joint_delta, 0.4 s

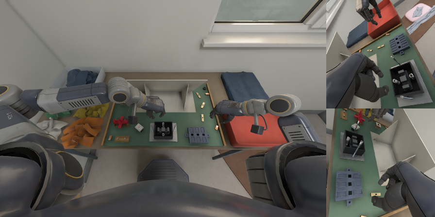R joints 100 61 -86 120 88 -78 -38, 341 -268 987, 0 0 -100, 57 82 0, 18, tips 15 24 125, 16 70 126, 6 43 74, -10 40 66, -21 39 59. L joints 46 84 -98 118 84 -48 -5, 355 30 991, 0 -1 -100, -23 97 -1, 11, tips 15 -28 124, 15 -66 125, 6 -43 74, -10 -41 66, -21 -39 59. Torso joints 627. Base. Head 0 58. Camera 102 -1 1473, 53 0 -85, 0 -100 0

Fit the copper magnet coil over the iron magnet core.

R500499499499499501499499t500500500i500500500m500500500r500501499l500500500 L738541515645516489523501t500500500i500500500m500500500r500500500l501500499 T501 B500500500
